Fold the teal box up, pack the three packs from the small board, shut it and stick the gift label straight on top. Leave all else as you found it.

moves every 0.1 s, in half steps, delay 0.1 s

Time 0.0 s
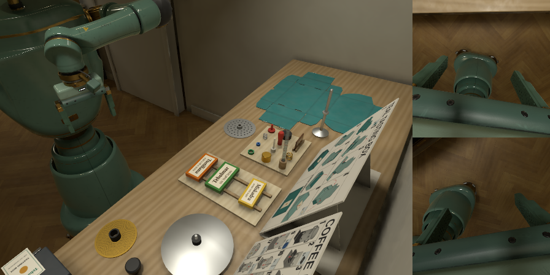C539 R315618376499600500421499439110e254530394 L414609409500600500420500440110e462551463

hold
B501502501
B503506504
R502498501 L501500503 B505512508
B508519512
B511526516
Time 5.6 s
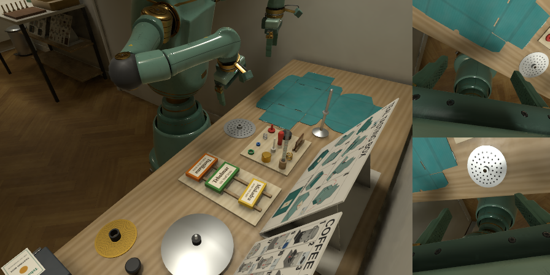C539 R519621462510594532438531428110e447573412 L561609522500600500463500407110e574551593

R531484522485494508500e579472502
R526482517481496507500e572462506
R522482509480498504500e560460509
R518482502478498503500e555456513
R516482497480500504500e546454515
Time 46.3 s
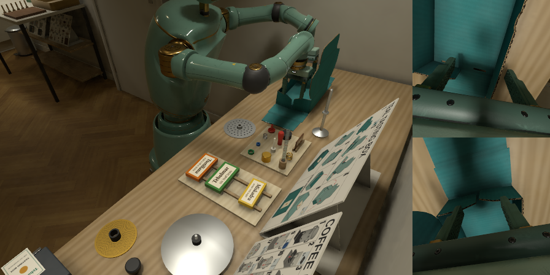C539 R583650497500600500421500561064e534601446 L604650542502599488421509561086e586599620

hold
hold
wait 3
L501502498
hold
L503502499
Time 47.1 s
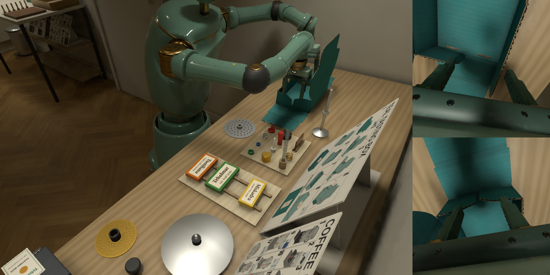C539 R583650497500600500421500561064e534601446 L609649548511599492422514561086e585598622

hold
hold
hold
L518500489501500503522
L531500481503500503500
L523506486505498506500
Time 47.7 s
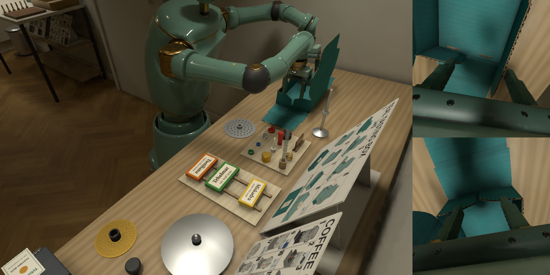C539 R583650497500600500421500561064e534601446 L611649547510599492422513561088e586599620

L510512495508498509500
L505516497508500509500
R503514499500500500500 L503518499506500508500
R508502501 L502520501
R511488504498496499500
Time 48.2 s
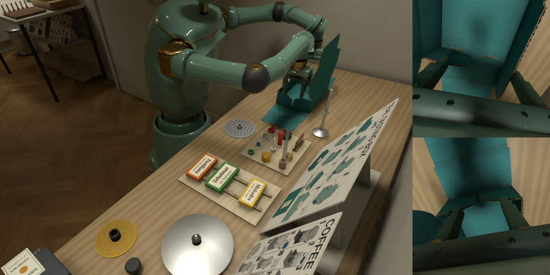C539 R583650498500600500421500561063e534601446 L614650545504600497421505561107e587598614

R496470499499484497500 L502520501
R475458492498468499500 L499520502505500506500
R471472485498454499500
R476492482500446500500
R479500479499444502500e483496476
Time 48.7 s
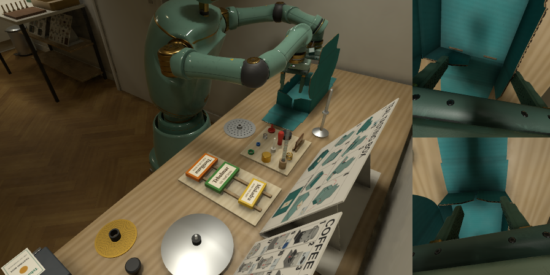C539 R580643496501600499409501541064e532595443 L614650545504600497421506561108e587598614

R479502479499442502500
R479502479499442502500
R481500479499444502500
R481502479499444502500
R479502479499442502500
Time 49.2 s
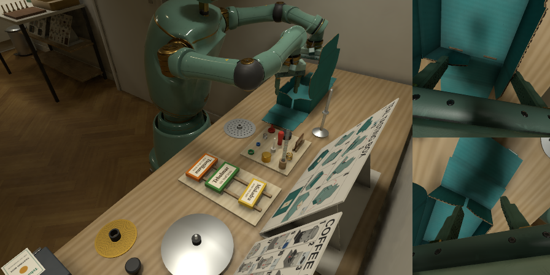C539 R574643491501600499400501493064e527592436 L614650545505600497421506561108e587598614

R479500481499442502500
R480502477500446500500
R485514462500456500500
R490528446503468499500
R494542446503472499500
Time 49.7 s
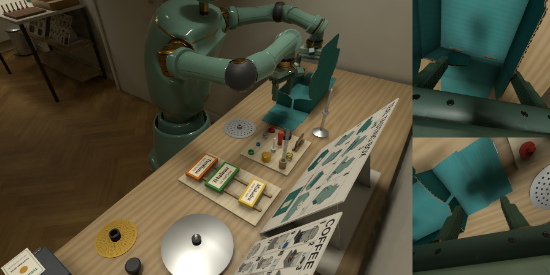C539 R568643485501600500418501443064e521590429 L614650545505600497421506561108e587598614

R500552454503474499500
R508560467503474499500
R514562477503476499500
R510540488501486498500
hold
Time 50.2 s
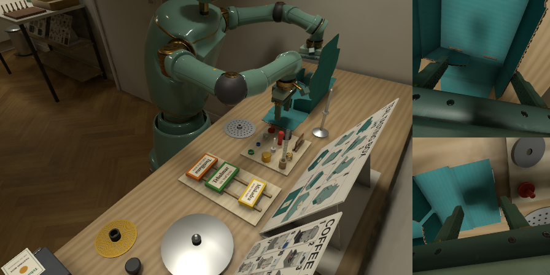C539 R568658473503600503438504422064e514597423 L614650545505600497421506561108e587598614

hold
R503500499500500500500
hold
hold
R502514501
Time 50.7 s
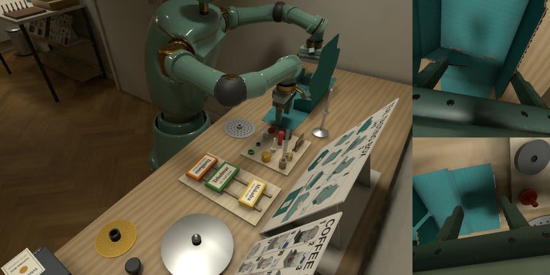C539 R568659472503600503440504420064e514598423 L614650545505600497421506561108e587598614

R502526501500502500500
R500532500
R500530500500502500500
R502518501
hold
